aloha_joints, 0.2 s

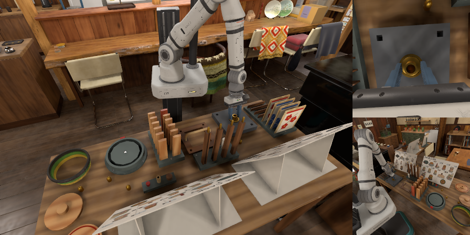R joints -52 35 130 -69 9 105, 351 326 53, 23 7 -97, 27 -96 0, 40. Torso joints 544. Base. Camera 1044 -35 693, -74 4 -67, 7 100 -2
[-0.913, 0.619, 2.270, -1.207, 0.150, 1.829, 0.36, 0.544, 0.000, 0.000, 0.000]

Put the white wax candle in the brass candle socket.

[-0.913, 0.584, 2.276, -1.045, 0.162, 1.665, 0.36, 0.544, 0.000, 0.000, 0.000]
